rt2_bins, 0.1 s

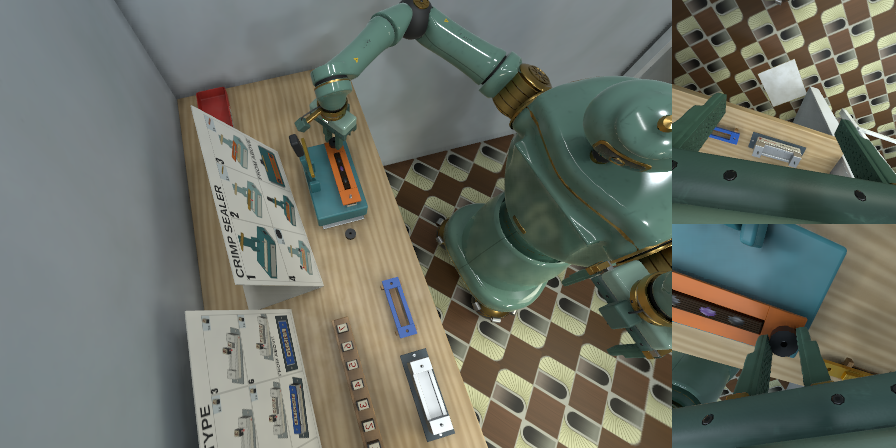R 601 -362 98, 0 0 -100, 44 -90 0, 26. L 381 239 277, 0 0 -100, 0 100 0, 110. Base. Camera 794 150 876, -13 -35 -93, -92 38 -2

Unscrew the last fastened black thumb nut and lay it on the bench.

0 128 128 128 128 127 171 255 128 128 128 128 128 128 0 128 128 128
